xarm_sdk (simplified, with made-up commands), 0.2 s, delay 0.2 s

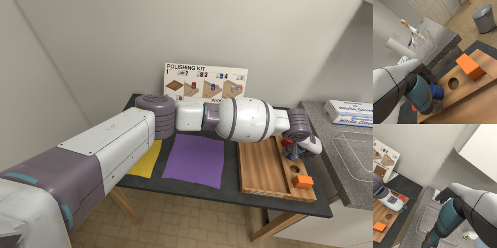R 552 -510 392, 0 0 -100, 100 0 0, 119, tips 21 -14 152, 30 130 154, 6 130 155. L 641 -335 65, 28 5 -96, -17 99 1, 52, tips 22 -21 153, 30 -93 154, 6 -94 155. Base. Head 14 47. Camera 136 19 685, 66 16 -73, 24 -97 0
right.set_servo_cartesian([552.0, -510.0, 391.7, 179.9, 0.2, 90.1])
right.set_gripper_position(850)
right.move_thumb(21.3, -13.6, 151.9)
right.move_index(29.9, 129.6, 153.6)
right.move_middle(5.7, 130.3, 154.5)
left.set_servo_cartesian([640.5, -335.0, 65.5, 179.5, 16.3, -170.6])
left.set_gripper_position(370)
left.move_thumb(21.9, -21.4, 153.0)
left.move_index(30.5, -93.3, 154.4)
left.move_middle(5.6, -93.8, 154.5)
base.move(0.0, 0.0, 0.0)
head.move(13.9, 46.8)

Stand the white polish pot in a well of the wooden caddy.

left.set_servo_cartesian([640.5, -335.0, 75.0, 179.5, 16.3, -170.6])
left.set_gripper_position(389)
left.move_thumb(22.0, -20.0, 153.0)
left.move_index(29.7, -95.3, 154.4)
left.move_middle(5.6, -95.6, 154.8)
